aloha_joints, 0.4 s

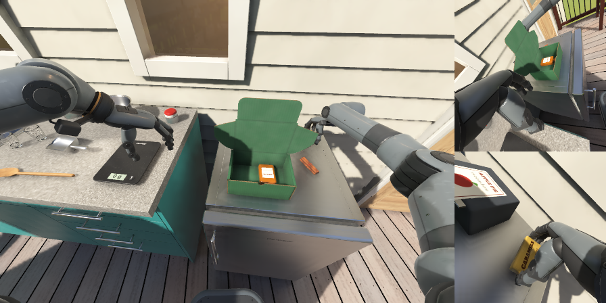R joints 62 55 -63 49 88 -44 -4, 753 -437 31, 0 1 -100, 99 12 0, 80, tips 17 -1 124, 28 95 125, 6 96 124, -16 90 121. L joints 53 105 -35 135 120 -54 -8, 450 193 239, -2 -1 -100, -55 84 1, 70, tips 17 -3 124, 27 -90 125, 6 -90 125, -16 -90 121. Torso joints 634. Base. Head -1 45. Camera 133 -2 542, 71 -1 -70, -2 -100 0
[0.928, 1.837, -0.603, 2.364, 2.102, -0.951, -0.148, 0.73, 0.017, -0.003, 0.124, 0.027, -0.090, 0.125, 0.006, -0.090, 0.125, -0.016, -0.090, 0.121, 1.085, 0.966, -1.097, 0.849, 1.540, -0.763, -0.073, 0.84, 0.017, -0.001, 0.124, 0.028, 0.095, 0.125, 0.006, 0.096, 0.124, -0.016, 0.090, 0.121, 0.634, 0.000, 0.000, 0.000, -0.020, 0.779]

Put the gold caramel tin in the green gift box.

[0.930, 1.837, -0.601, 2.363, 2.104, -0.954, -0.147, 0.73, 0.016, -0.003, 0.124, 0.028, -0.090, 0.125, 0.006, -0.091, 0.125, -0.017, -0.090, 0.121, 1.122, 1.002, -1.139, 0.881, 1.572, -0.775, -0.055, 0.68, 0.018, 0.011, 0.125, 0.027, 0.089, 0.126, 0.006, 0.089, 0.124, -0.017, 0.090, 0.121, 0.633, 0.000, 0.000, 0.001, -0.019, 0.779]
